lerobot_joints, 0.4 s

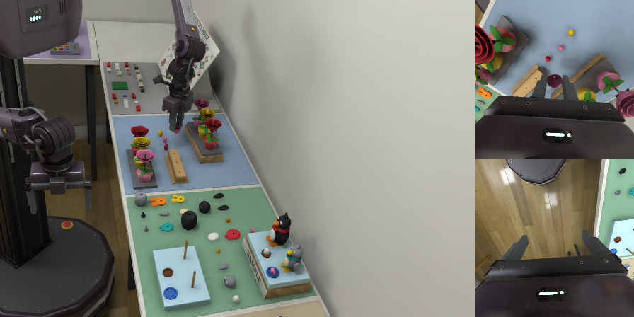R joints -10 2 -2 117 5 -107 42, 389 -224 174, 0 0 -100, 71 71 0, 110. L joints 58 76 -98 111 -54 -20 117, 321 343 103, 0 0 -100, 3 100 0, 29. Torso joints 877. Base. Camera 1048 -773 975, -32 74 -59, 85 49 16
{"right_j1.pos": -10.1, "right_j2.pos": 1.7, "right_j3.pos": -1.8, "right_j4.pos": 117.1, "right_j5.pos": 5.1, "right_j6.pos": -107.1, "right_j7.pos": 42.2, "right_grip.pos": 100, "left_j1.pos": 57.8, "left_j2.pos": 76.3, "left_j3.pos": -98.0, "left_j4.pos": 111.2, "left_j5.pos": -54.2, "left_j6.pos": -20.3, "left_j7.pos": 117.3, "left_grip.pos": 27, "t1.pos": 877.1, "forward.pos": 0.0, "left.pos": 0.0, "turn_left.pos": 0.0}

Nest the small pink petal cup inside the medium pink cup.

{"right_j1.pos": -10.1, "right_j2.pos": 1.7, "right_j3.pos": -1.9, "right_j4.pos": 117.1, "right_j5.pos": 5.1, "right_j6.pos": -107.1, "right_j7.pos": 42.2, "right_grip.pos": 100, "left_j1.pos": 62.6, "left_j2.pos": 70.2, "left_j3.pos": -96.6, "left_j4.pos": 116.7, "left_j5.pos": -63.9, "left_j6.pos": -22.2, "left_j7.pos": 112.7, "left_grip.pos": 26, "t1.pos": 877.2, "forward.pos": 0.0, "left.pos": 0.0, "turn_left.pos": 0.0}
